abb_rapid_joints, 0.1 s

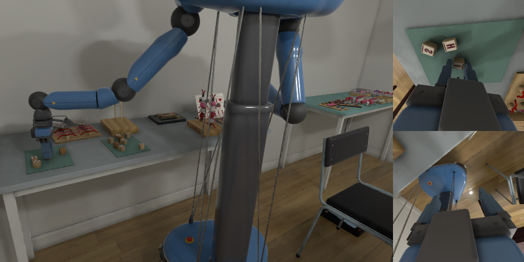R joints 0 -35 142 0 -107 0, 219 -216 93, 0 0 -100, 0 -100 0, 94. L joints 89 35 52 0 -88 8, 91 770 28, 0 -1 -100, 99 11 0, 32. Torso joints 692. Base. Camera -983 403 512, 91 -22 -34, -22 -97 6
T_ROB_R: MoveAbsJ [0.1,-34.5,141.9,0.1,-107.3,-0.1], vmax, fine, tool0;
T_ROB_R: g_MoveTo 94.0;
T_ROB_L: MoveAbsJ [88.8,35.4,52.1,0.1,-87.9,7.7], vmax, fine, tool0;
T_ROB_L: g_MoveTo 32.1;
Set_torso [692.3];
Set_base [0.0,0.0,0.0];

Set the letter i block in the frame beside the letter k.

T_ROB_L: MoveAbsJ [88.8,35.4,52.2,0.1,-87.9,7.7], vmax, fine, tool0;
T_ROB_L: g_MoveTo 18.1;
